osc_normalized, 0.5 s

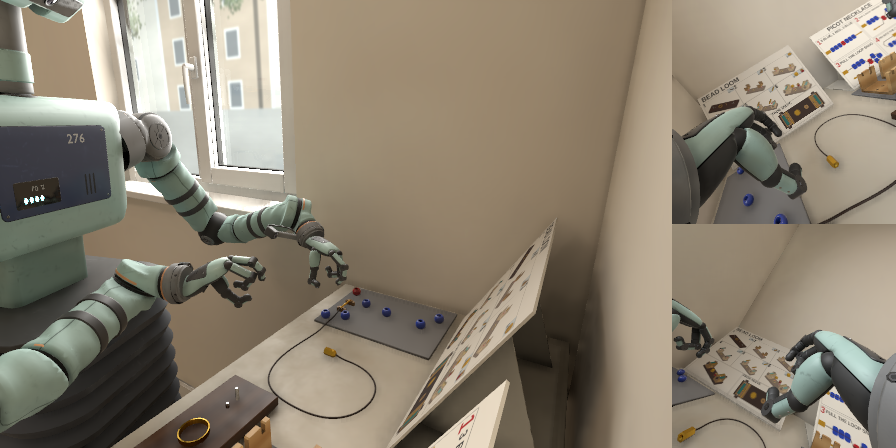R 393 58 969, 78 33 -53, 60 -15 79, 28, tips 13 10 92, 13 65 92, 5 37 63. L 472 207 915, 18 -42 -89, -88 34 -34, 29, tips 13 -10 92, 13 -67 92, 5 -37 62. Base. Camera 658 -462 1242, -24 93 -27, 97 24 0

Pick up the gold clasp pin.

[0.217, 0.310, -0.190, 0.007, 0.004, -0.002, 0.68, 0.002, 0.045, -0.005, 0.008, -0.061, -0.015, -0.001, 0.001, -0.012, 0.078, 0.582, -0.181, 0.508, 0.237, 0.106, 0.72, 0.004, -0.047, -0.001, 0.008, 0.057, -0.005, 0.000, 0.000, 0.000, 0.000, 0.000, 0.000]
